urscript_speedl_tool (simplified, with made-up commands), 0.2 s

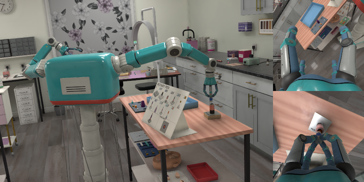R 446 509 1914, 1 100 1, -22 1 -97, 12, tips 0 -12 122, 13 0 122, 0 13 122, -12 0 122. L -502 225 2320, 76 64 -8, 1 -14 -99, 126, tips 0 73 123, 73 0 123, 0 -73 123, -73 0 123. Base. Camera 658, -2 22 97, 100 9 0

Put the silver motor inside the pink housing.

right: speedl(in_tool([0.017, 0.013, 0.006, 0.00, 0.00, 0.00]), a=5)
right: rq_move(255)
right: set_thumb([0.000, 0.000, 0.000])
right: set_index([0.000, 0.000, 0.000])
right: set_middle([0.000, 0.000, 0.000])
right: set_ring([0.000, 0.000, 0.000])
left: speedl(in_tool([0.000, 0.000, 0.000, 0.00, 0.00, 0.00]), a=5)
left: rq_move(0)
left: set_thumb([0.000, 0.000, 0.000])
left: set_index([0.000, 0.000, 0.000])
left: set_middle([0.000, 0.000, 0.000])
left: set_ring([0.000, 0.000, 0.000])
set_base([0.000, 0.000, 0.00])
